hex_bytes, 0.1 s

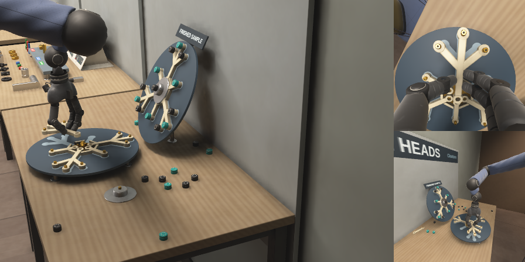R -472 725 1771, 3 100 2, 58 -3 81, 10, tips 0 -16 174, 15 16 176, -15 16 176. Base. Camera 822, -1 39 92, 100 2 0

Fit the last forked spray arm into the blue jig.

815804824800800800FFF800800800800800800800800800800800800
